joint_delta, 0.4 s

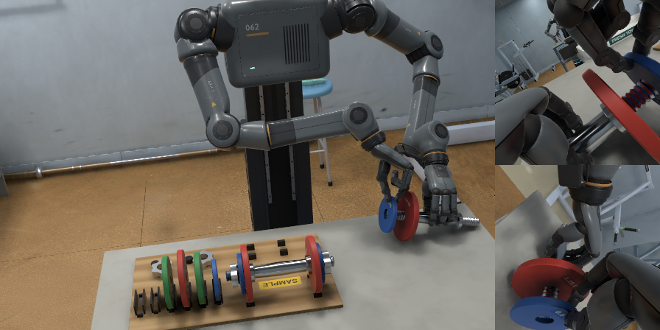R joints 35 -1 -71 88 3 -68 1, 449 221 965, 44 -20 -88, 25 96 -10, 0, tips 17 35 123, 24 54 124, 6 45 64, -14 43 57. L joints -24 57 -24 111 -8 -19 71, 447 321 887, 23 -19 -95, -97 -4 -22, 23, tips 17 -26 124, 25 -65 125, 6 -66 124, -14 -66 122. Torso joints 798. Base. Camera 1742 -213 1775, -89 5 -46, 11 99 -9

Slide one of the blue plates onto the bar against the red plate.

R472517505516479566521500t506530486i498474486m500500500r500500500 L496503503508499497502485t504470489i499516494m500509496r499503499 B500500500
